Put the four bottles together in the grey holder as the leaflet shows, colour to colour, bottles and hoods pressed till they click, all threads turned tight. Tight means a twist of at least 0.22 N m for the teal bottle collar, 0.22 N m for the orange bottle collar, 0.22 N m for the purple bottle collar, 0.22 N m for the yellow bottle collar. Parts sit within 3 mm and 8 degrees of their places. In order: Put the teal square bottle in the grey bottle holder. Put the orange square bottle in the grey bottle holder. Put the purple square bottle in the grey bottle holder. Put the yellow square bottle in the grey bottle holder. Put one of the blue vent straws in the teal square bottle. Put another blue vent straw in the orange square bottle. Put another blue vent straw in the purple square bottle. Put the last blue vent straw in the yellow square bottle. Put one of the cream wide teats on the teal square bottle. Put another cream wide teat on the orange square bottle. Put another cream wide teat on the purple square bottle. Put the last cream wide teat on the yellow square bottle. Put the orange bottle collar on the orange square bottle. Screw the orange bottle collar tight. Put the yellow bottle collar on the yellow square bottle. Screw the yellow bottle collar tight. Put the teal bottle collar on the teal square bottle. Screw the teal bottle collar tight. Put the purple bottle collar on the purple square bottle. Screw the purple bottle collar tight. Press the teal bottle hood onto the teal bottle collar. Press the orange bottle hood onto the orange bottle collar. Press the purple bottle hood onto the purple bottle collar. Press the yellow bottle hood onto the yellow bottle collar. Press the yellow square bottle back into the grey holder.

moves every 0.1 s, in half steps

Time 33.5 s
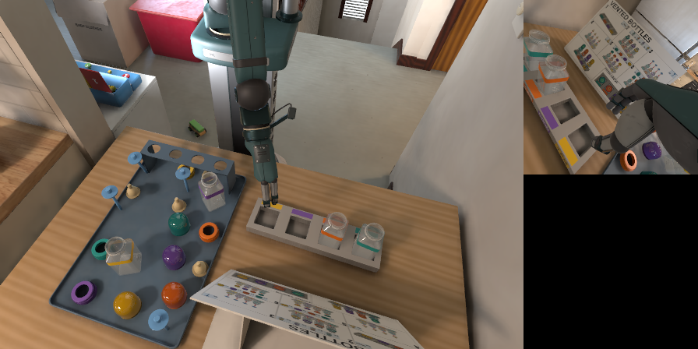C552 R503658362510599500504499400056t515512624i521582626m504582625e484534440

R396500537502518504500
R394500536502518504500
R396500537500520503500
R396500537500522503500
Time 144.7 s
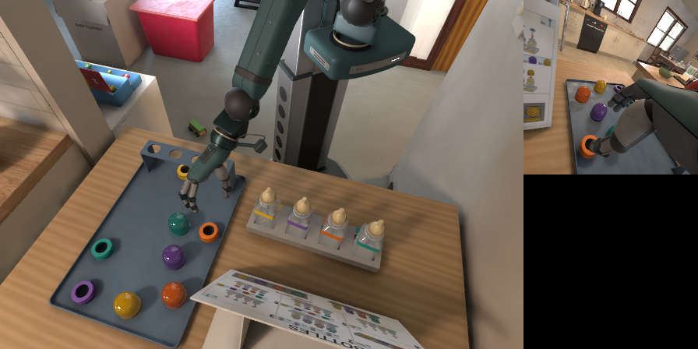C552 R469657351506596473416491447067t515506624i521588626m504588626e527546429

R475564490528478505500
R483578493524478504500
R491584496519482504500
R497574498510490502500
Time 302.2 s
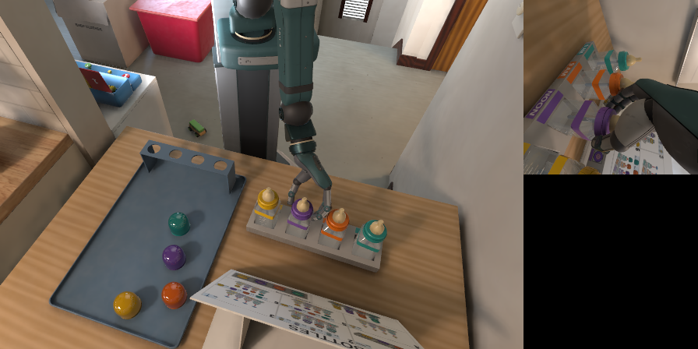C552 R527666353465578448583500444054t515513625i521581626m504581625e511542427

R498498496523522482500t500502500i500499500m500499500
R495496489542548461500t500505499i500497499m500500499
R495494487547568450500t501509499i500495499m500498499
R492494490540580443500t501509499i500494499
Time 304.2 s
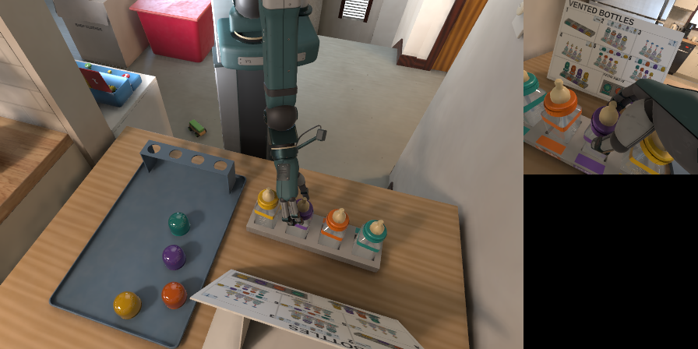C552 R526667352537592488471499404058t514510624i521583626m504583625e505541426

R512494494509420567500
R511496498501418562500t500501500
R509498501494434547500t500505500i500497500m500498500
R508500503492452533500i500495500m500495500
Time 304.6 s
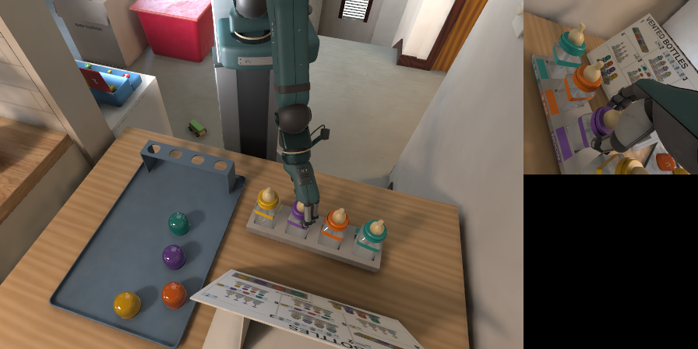C552 R527666352495600498528500404056t515511624i521583626m504583625e507541428

R504500501495474518500t500505500i500495500
R503500500498492506500t500504500i500495500m500495500
Rt500503500i500498500m500499500
Rt500510499i500495500m500499500
Rt501516497i500491498m500497499
Rt501517497i500490498m500496499
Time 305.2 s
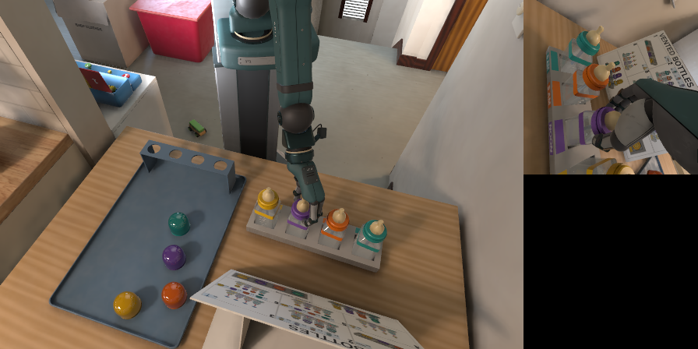C552 R527666352488599495539500408047t515516624i522578625m504578625e508541428

R500500500t501518497i499488498m500493499
Rt501518497
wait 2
R498500499504514491500
R497500498505528482500
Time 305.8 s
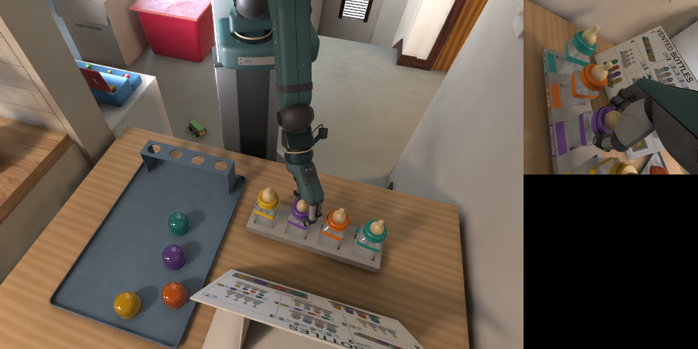C552 R527666352492600498532500405047t514516624i521577625m504577625e507541428

R494500498506532477500
R494500498506534477500
R494502498504534476500
R494502501502530480500
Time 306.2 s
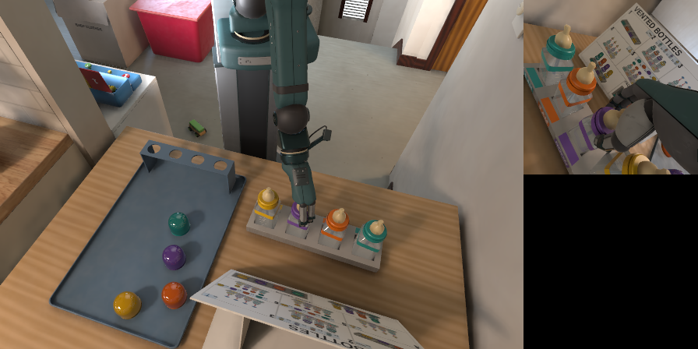C552 R527666352509600501508500400047t512516624i521577625m504577625e506541427

R496500499500520486500t505518497
R497500500
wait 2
Rt507518497
hold
R497500500
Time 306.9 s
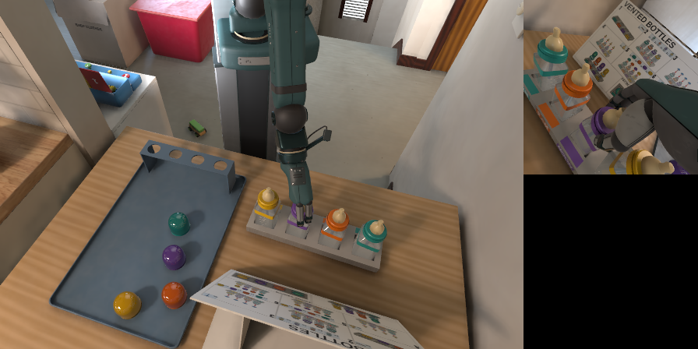C552 R527666352513599500502500400047t513516624i522578625m504578625e506541427

hold
hold
R494500501500514490500
R493502500500528478500
R492502501498534474500t507518497
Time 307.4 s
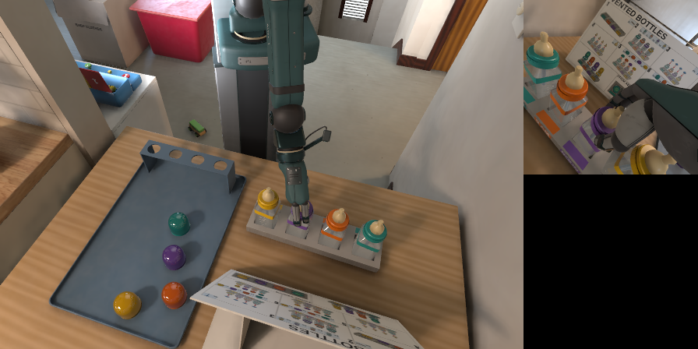C552 R527666352523597498489500401047t512516624i522578625m504578625e505541427

R493502503496532475500
R494502501497520483500t509518497m500493498
hold
hold
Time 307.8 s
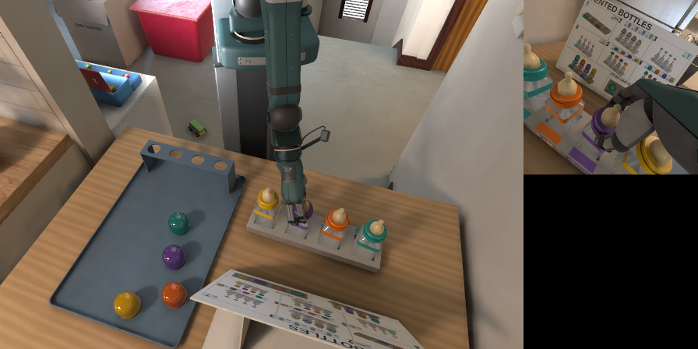C552 R527666352531595493478500402047t512516624i522578626m504578625e505541427

Rt508513499i499491499m500494499
Rt503504500i500497500m500498500
Rt500499500i500501500m500501500
Rt500497500i500503500m500503500
Rt500495500i500505500m500505500
R497500500
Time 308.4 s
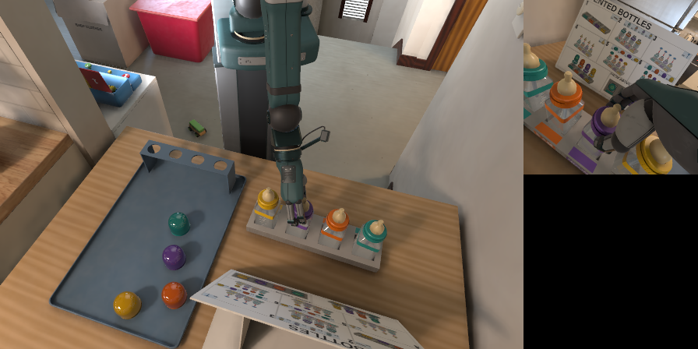C552 R526667352532595493478500402054t512513624i522581626m504582625e505541427

Rt501497500m500502500
Rt502499500
R498496499t503495500i499504499m500504500
R494476501
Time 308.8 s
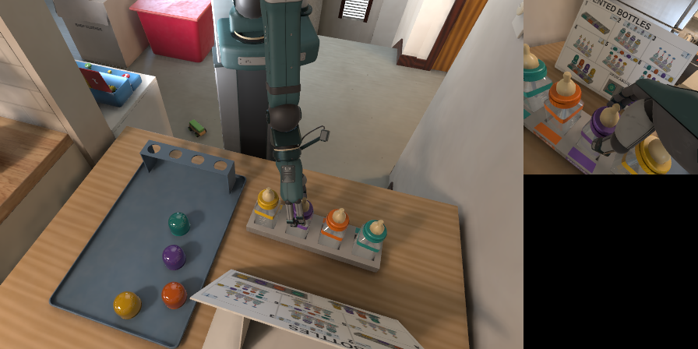C552 R526666352532595493478500403063t514508624i521586625m504586625e505541427

R487454505500502500500i499504500m500504500
R469450513500504503500
R450460519501504506500
R428480523501506508500
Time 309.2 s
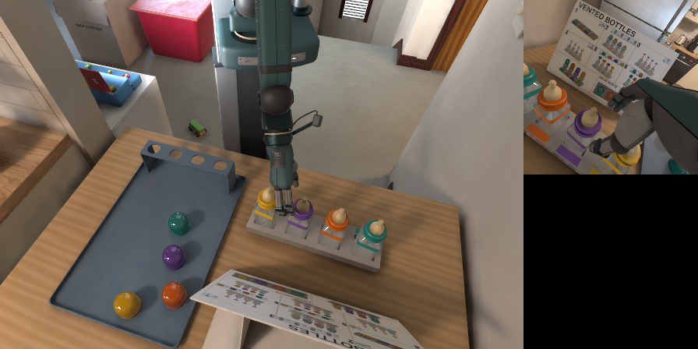C552 R517656355529595492475499403068t515506624i521589626m504588625e501534434

R413498527501508508500
R404508526502508511500
R401512523504506512500
R398514517502506514500
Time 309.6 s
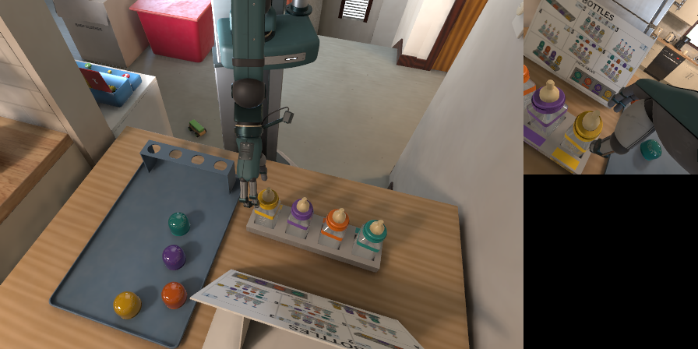C552 R497658360521598492469499405068t515506624i521589626m504588625e493531437

R395514510502506514500
R393514503505506513500
R392512498505506513500
R394512492505506513500
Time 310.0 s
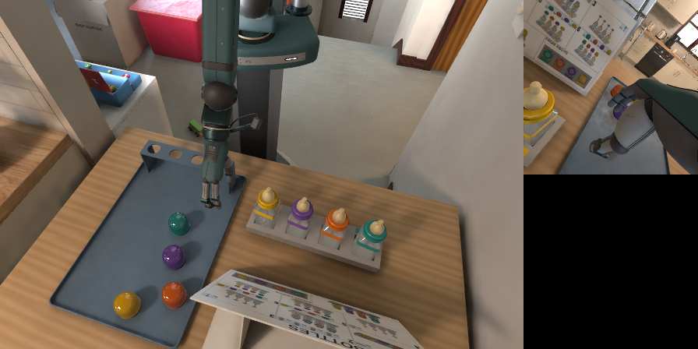C552 R474661361511599494465498406068t515506624i521589626m504588625e485533435

R395514486506506512500
R394514480505504511500
R398518478505504511500
R413532481504504508500
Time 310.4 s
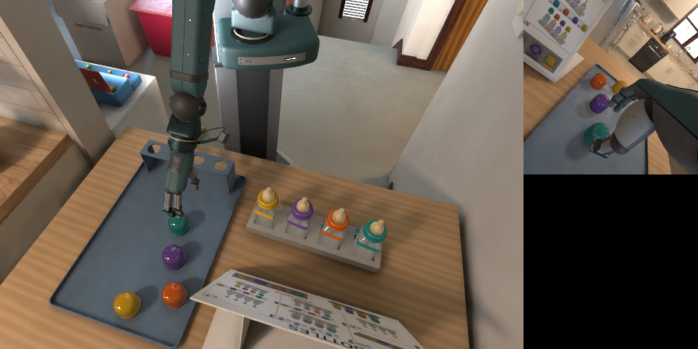C552 R452665356503600499462500407068t515506624i521589626m504588625e475538432

R433544485503502507500
R458546490501500506500
R481540496500498503500
R493524500
